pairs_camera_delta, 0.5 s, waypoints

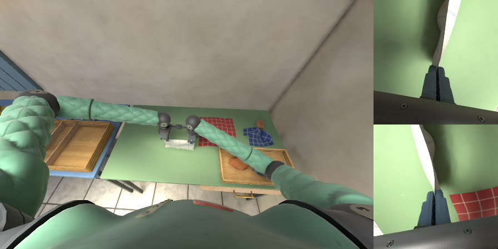R 34 122 876, -1 64 77, 11 -76 64, 2. L -138 106 887, 0 64 77, -12 76 -64, 2. Base. Head 0 52. Camera 1669, 0 -61 -79

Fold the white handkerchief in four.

R: position x=+4 y=-15 z=+47 rotation rx=-11.0 ry=-0.8 rz=+0.6 grip=+3 | L: position x=+5 y=-15 z=+48 rotation rx=-10.7 ry=-0.9 rz=+0.7 grip=-1 | base forward=+0 left=+0 turn_left=+0.0
